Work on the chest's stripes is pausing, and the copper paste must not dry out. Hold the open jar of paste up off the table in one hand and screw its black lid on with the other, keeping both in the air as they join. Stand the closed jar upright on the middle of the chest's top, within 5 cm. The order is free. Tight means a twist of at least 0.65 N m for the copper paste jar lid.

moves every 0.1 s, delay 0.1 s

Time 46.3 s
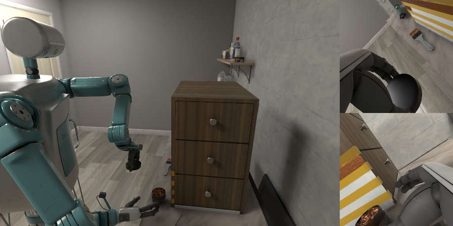C517 R476653422553517583585487448089t515495624i521599625m504599625e440603346 L459622447500600500487500401063t515492625i521414625m504414625e441538480

L500500500
hold
R501500501
R502502503
R506505509500501500500
R511509518
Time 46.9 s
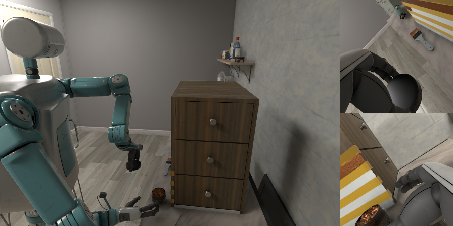C517 R477654422553517583585487449089t515495624i521599625m504599625e440603346 L459622447499600500487500401063t515492625i521414625m504414625e441538480

R514512523
R516512524
R514511522500500501500
R511508518
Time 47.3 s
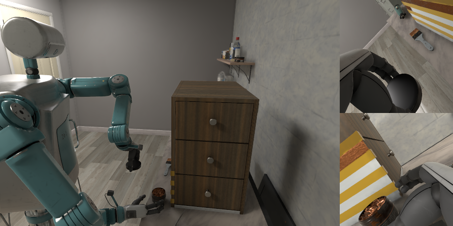C517 R483659432554516583584487448089t515495624i521599625m504599625e438606359 L459622447499600500487500401063t515492625i521414625m504414625e441538480

R509505514
R508504511
R505503509
R503502505
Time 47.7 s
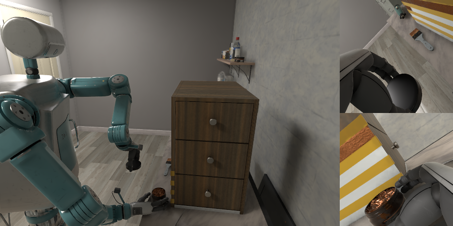C517 R487661437553517583584488448089t515495624i521599625m504599625e438606365 L459622447499600500487500401063t515492625i521414625m504414625e441538480

R501501502
R501500501
hold
hold
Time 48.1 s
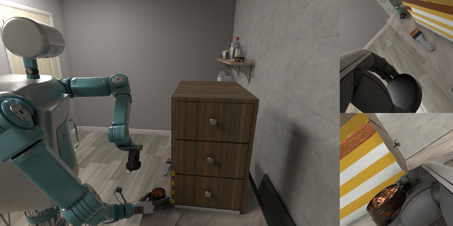C517 R487661439554517583584488448089t515495624i521599625m504599625e437606366 L459622447499600500487500401063t515492625i521414625m504414625e441538480

hold
R499501500t500505500i500494500m500495500
hold
Rt500504500i500495500m500495500
Rt500504500i500495500m500495500
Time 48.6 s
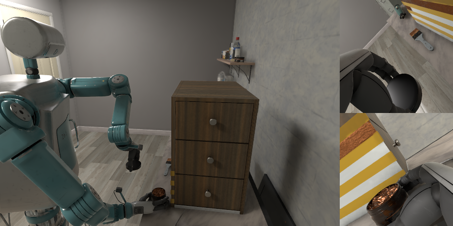C517 R487662439554517583584488448079t515499625i521593625m504594625e437606367 L459622447499600500487500401063t515492625i521414625m504414625e441538480

Rt500504500i500494500m500495500
Rt500504500i500494500m500495500
Rt500504500i500494500m500495500
Rt500504500i500494500m500495500
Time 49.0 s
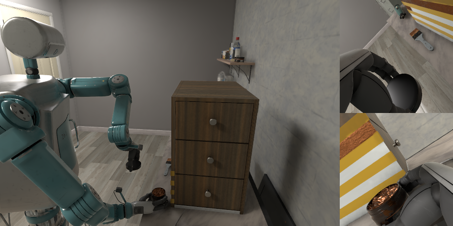C517 R487662439554517583584488448069t515504625i521587625m504589625e437606367 L459622447499600500487500401063t515492625i521414625m504414625e441538480

Rt500504500i500499500m500495500
Rt500499500m500495500
Rm500499500
Rt501516499i500489499m500496499
Rt502534496i499479498m500491498
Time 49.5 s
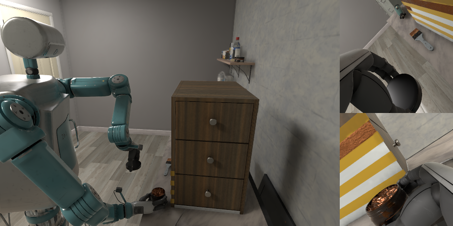C517 R487662439554517583584488448066t515504624i521585625m504584625e437606367 L459622447499600500487500401063t515492625i521414625m504414625e441538480

Rt503545491i499472495m501486497
hold
R500499499t502544490i500470494m501484497
R499497499 Le500506503
R498492497 L499501499e500510504
